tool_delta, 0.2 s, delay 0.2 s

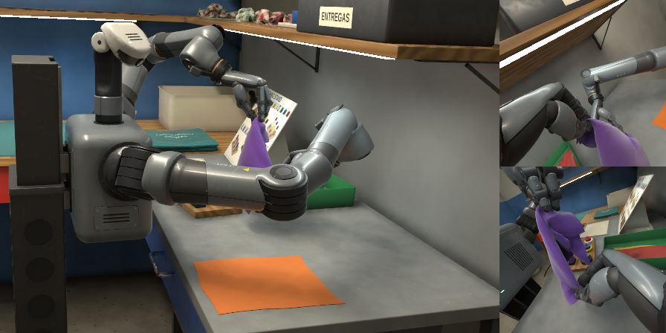R 80 411 1518, -74 61 -28, -30 8 95, 0, tips 16 35 125, 24 50 125, 6 49 126, -13 40 66. L 37 259 1558, 36 92 -14, -91 38 13, 0, tips 17 -36 124, 24 -50 125, 6 -46 124, -14 -43 56. Base. Camera 549, 1 24 97, 100 -5 0

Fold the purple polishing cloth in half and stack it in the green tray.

R499500501t505535483i498482491m500483489r500500496 L500500500500500500501t504467484i498519491m500515490r500500500 B500500500
